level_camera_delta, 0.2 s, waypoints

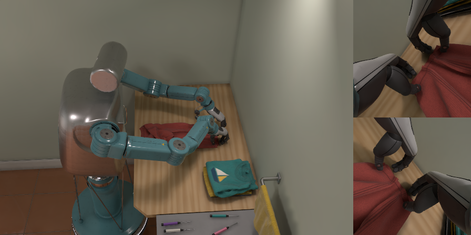R 240 1433 1254, -6 100 0, 94 6 34, 29, tips 15 25 124, 21 69 125, 4 69 125. L 235 1434 1360, -7 100 -1, -96 -6 27, 29, tips 15 -25 124, 21 -69 126, 4 -69 125. Base. Camera 2220, 1 71 71, 100 -2 0

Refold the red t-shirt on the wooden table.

R499502500500500500494t500503499i500498500m500498500 L499504500500500501493t501493498i500505498m500501500 B500500500
